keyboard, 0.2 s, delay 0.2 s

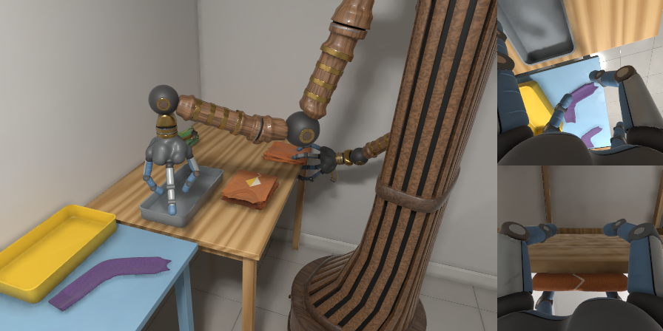R 265 808 1558, -90 30 32, -44 -67 -59, 121, tips 0 -70 179, 70 0 179, 0 71 179, -70 0 178. L -223 588 948, 1 100 0, 98 0 19, 54, tips 0 37 179, 146 0 157, 0 -37 178, -142 0 161. Base. Camera 1580, 1 47 88, 100 -2 0

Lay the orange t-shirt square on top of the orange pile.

R> d5 s2 x15
